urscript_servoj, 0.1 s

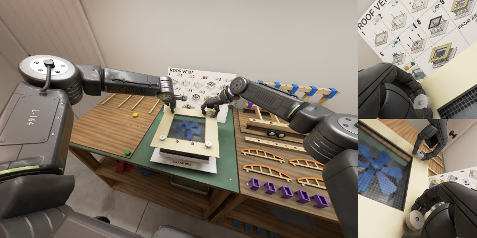R joints 92 17 -96 59 119 -56 -42, 622 -6 145, 0 1 -100, 26 96 1, 35, tips 13 15 103, 20 62 104, 5 62 104, -8 34 53, -18 33 48. L joints 113 37 -124 96 69 -57 78, 607 186 147, -1 0 -100, -98 -17 1, 17, tips 16 -23 105, 19 -53 105, 5 -52 105, -8 -34 52, -17 -33 46. Torso joints 726. Base. Camera 128 22 543, 71 19 -68, 26 -97 0
servoj([1.6111, 0.3014, -1.6794, 1.0242, 2.0691, -0.9849, -0.7251]) # right
rq_move(145) # right
set_thumb([0.013, 0.015, 0.103]) # right
set_index([0.020, 0.062, 0.104]) # right
set_middle([0.005, 0.062, 0.104]) # right
set_ring([-0.008, 0.034, 0.053]) # right
set_little([-0.018, 0.033, 0.048]) # right
servoj([1.9789, 0.6480, -2.1588, 1.6730, 1.2128, -0.9880, 1.3578]) # left
rq_move(201) # left
set_thumb([0.016, -0.023, 0.105]) # left
set_index([0.019, -0.053, 0.105]) # left
set_middle([0.005, -0.052, 0.105]) # left
set_ring([-0.008, -0.034, 0.052]) # left
set_little([-0.017, -0.033, 0.046]) # left
set_torso([0.726])
set_base([0.000, 0.000, 0.0000])

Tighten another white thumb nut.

servoj([1.5833, 0.2952, -1.6838, 1.0084, 2.0658, -0.9702, -0.7456]) # right
rq_move(193) # right
set_thumb([0.013, 0.020, 0.104]) # right
set_index([0.020, 0.061, 0.105]) # right
set_middle([0.005, 0.061, 0.105]) # right
set_ring([-0.008, 0.034, 0.052]) # right
set_little([-0.018, 0.033, 0.047]) # right
servoj([1.9541, 0.7222, -2.1296, 1.6562, 1.2908, -0.8169, 0.9918]) # left
rq_move(248) # left
set_thumb([0.015, -0.050, 0.094]) # left
set_index([0.018, -0.040, 0.100]) # left
set_middle([0.004, -0.042, 0.100]) # left
set_ring([-0.009, -0.034, 0.051]) # left
set_little([-0.017, -0.033, 0.045]) # left
set_torso([0.725])
set_base([0.000, 0.000, 0.0001])
